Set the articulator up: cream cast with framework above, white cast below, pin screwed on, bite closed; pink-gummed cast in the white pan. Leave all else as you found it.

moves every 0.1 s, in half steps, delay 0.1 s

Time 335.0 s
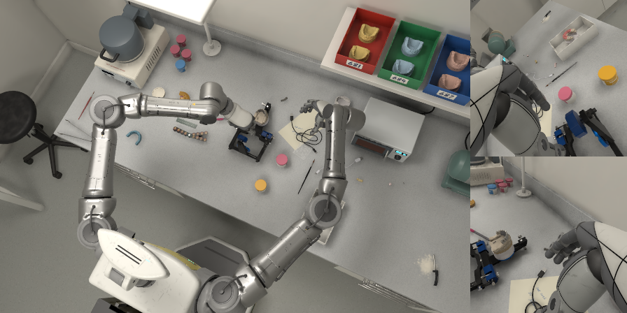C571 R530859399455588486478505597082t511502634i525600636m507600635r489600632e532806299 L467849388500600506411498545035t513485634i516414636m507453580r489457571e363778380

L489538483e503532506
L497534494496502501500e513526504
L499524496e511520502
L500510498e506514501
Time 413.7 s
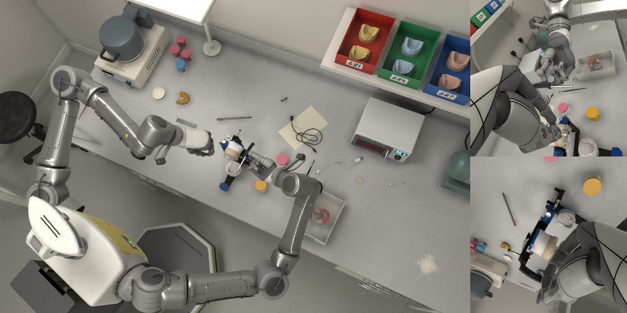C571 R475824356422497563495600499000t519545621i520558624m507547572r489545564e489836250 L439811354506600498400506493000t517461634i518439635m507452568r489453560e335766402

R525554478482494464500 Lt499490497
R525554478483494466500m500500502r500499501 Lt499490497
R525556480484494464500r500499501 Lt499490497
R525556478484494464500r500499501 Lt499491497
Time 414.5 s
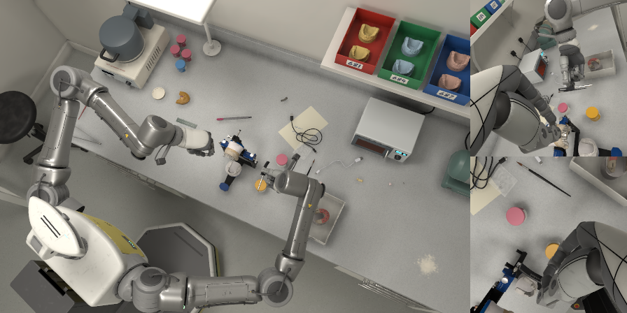C571 R488851346429549550544587477000t519545621i520558624m507547575r489544566e493826245 L440811354506600498400506493000t517461634i518439635m507452568r489453560e335766402

R523556480482494464500 Lt499490497
R523556480484494464500 Lt499491497
R523556478484494464500 Lt499491497
R521556478482494464500 Lt499490497
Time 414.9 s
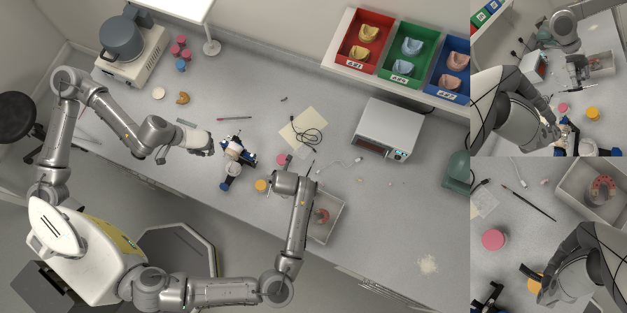C571 R494865342443572540566569470000t519545621i520558624m506547575r489544567e493823244 L439811354506600498400506493000t517461634i518439635m507452568r489453560e335766402

R519558481483494466500 Lt499490497
R520560483484494466500m500500501 Lt499490497
R518560483484494464500 Lt499491497
R512560486485496468500 Lt499491497
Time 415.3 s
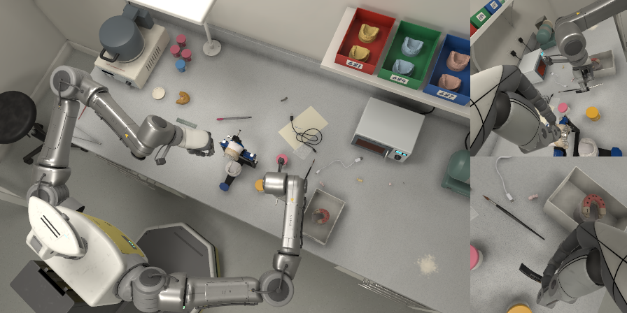C571 R500879337461588528582547466000t519545621i520558624m506547575r489544567e493823245 L439811354506600498400506493000t517461634i518439635m507452568r489453560e335766402

R507558491488498474500e493526521 Lt499490497
R503552495491498483500 Lt499490497
R500540498 Lt499490497
R498524498 Lt499491497
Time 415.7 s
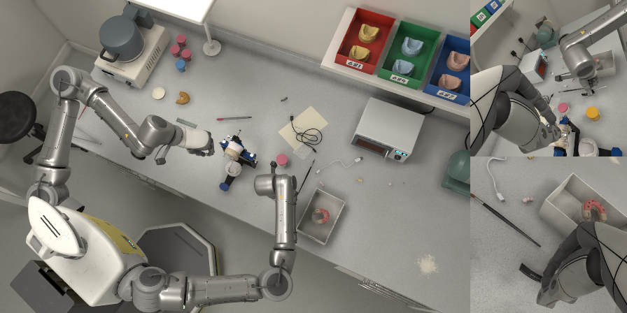C571 R503892335478596519590528465000t519545621i520558624m507547576r489544567e492827247 L439811354506600498400506493000t517461634i518439635m507452568r489453560e335765402

Lt499491497
R496500499 Lt499490497
Lt499490497
Lt499490497
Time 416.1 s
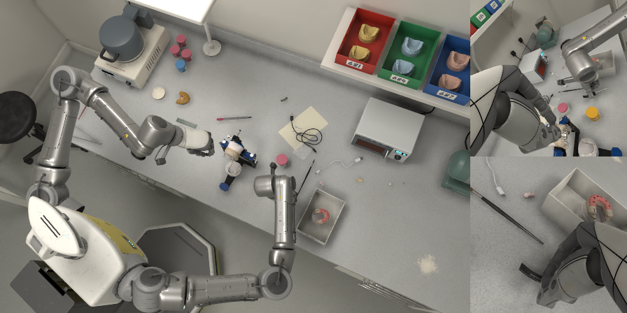C571 R503895335478596518590527465000t519545621i520558624m507547576r489544567e492828248 L439811354506600498400506493000t517461634i518439635m507452568r489453560e335766402

R498500500 Lt499491497
R498504500 Lt499491497
R496506499m500500499 Lt499490497
R496508499 Lt499490497
R498506500r500500499 Lt499490497
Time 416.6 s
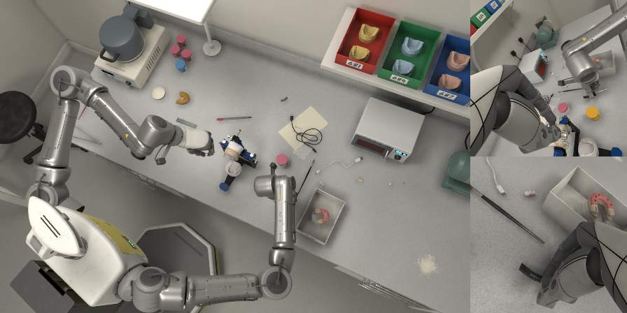C571 R503896335478596518590527465000t519545621i520558624m507547575r489544567e492829248 L440811354506600498400506493000t517461634i518439635m507452568r489453560e335766402

R498504500m500500499 Lt499491497
R498502500t500501500i500497498m501500500 Lt499491497
Rt499495500i499503499m500500502r500500502 Lt499490497
Rt498489501i498509500r500499505 Lt499490497
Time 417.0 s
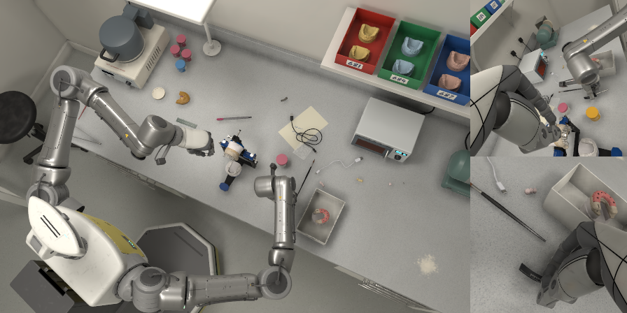C571 R503898335478596518590527465000t519545621i520558624m507547574r489544566e492830248 L439811354506600498400506493000t517461634i518439635m507452568r489453560e335766402

Rt498489501i499511500m500500502 Lt499490497
Rm500500502 Lt499491497
Rm500500502r500500501 Lt499491497
Rm500500502 Lt499490497
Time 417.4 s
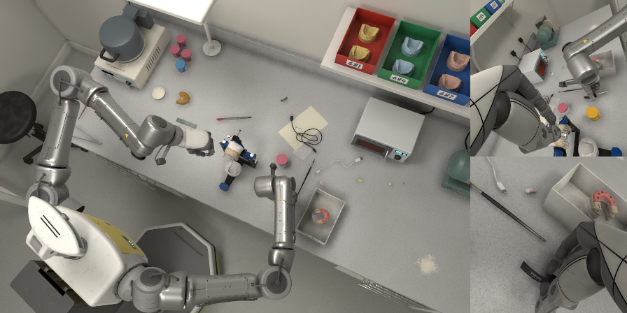C571 R503898335478596518590527465007t517534622i518568623m507547577r489543571e492830248 L439811354506600498400506493000t517461634i518439635m507452568r489453560e335766402

Rt500499500m500500502 Lt499490497
Rm500500502 Lt499490497
Lt499491497
Lt499491497
Lt499490497
Lt499490497
R496498499503498491500t500501500 Lt499490497
R492500499502498477500t500504499i500497499m500500499r500500499 Lt499491497
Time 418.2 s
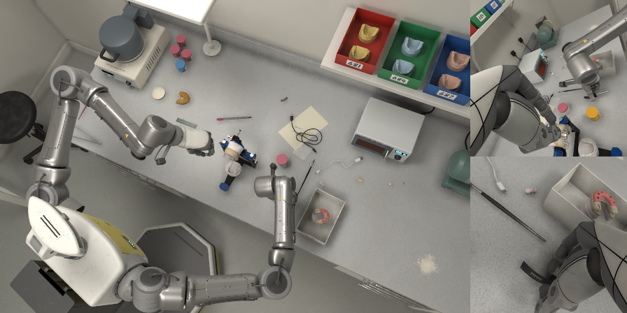C571 R503898335478596518590527465009t517533622i518569623m507547580r489543571e492830248 L439811354506600498400506493000t517461634i518439635m507452568r489453560e335766402

R489502498503496469500t500501500i500499500m499500500r500500501 Lt499491497
R488502500505496467500t500502500i500498500r500500501 Lt499490497
R490502500505496465500t500504499i500496499m500500499r500500499 Lt500490497
R490502500505496465500t500499500i500499500m500500501r500501500 Lt500490497
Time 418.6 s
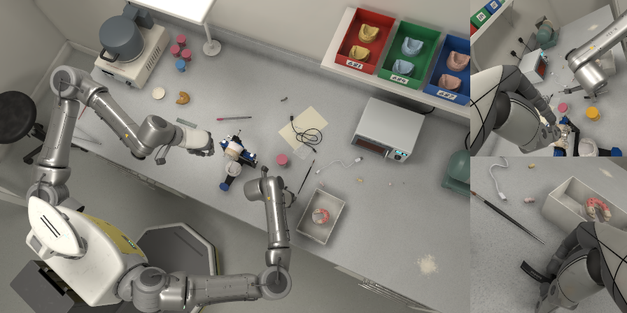C571 R503899335496598521594510468007t517535622i518568623m506547580r489543571e492830248 L439811354506600498400506493000t517461634i518439635m507452568r489453560e335766402

R492502499504498475500t500499500r500501500 Lt500491497
R494502499r500500501 Lt500491497
R498504500500500498500 Lt500490497
Lt500490497
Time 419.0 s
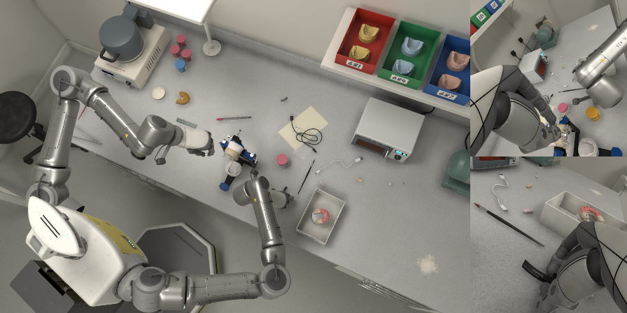C571 R502900335513596523595494470006t517535622i519567623m506547580r489544571e491831249 L439811354506600498400506493000t517461634i518439635m507452568r489453560e335766402

R498500498 Lt500491497
R498500498t500499501 Lt500491497
Rt500502501i500497501 Lt500491497
Rt500503501i500496501 Lt500490497
Rt500504500i500495500 Lt500490497
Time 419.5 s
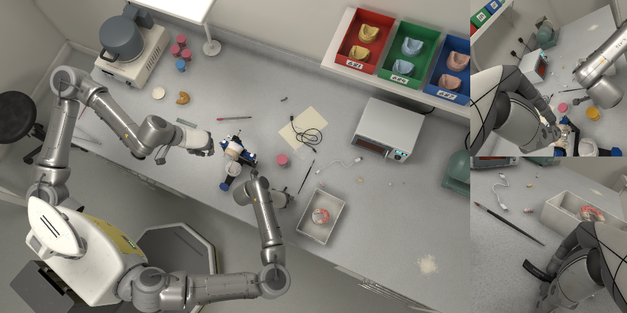C571 R502900335513596523595494470005t517536622i519566624m506547580r489544572e491831249 L439811354506600498400506493000t517461634i518439635m507452568r489453560e335766402

Rt501504500i501494499 Lt500491497
Rt501505500i501494500 Lt500491497
Lt500491497
Rt500501500i500499500 Lt500491497
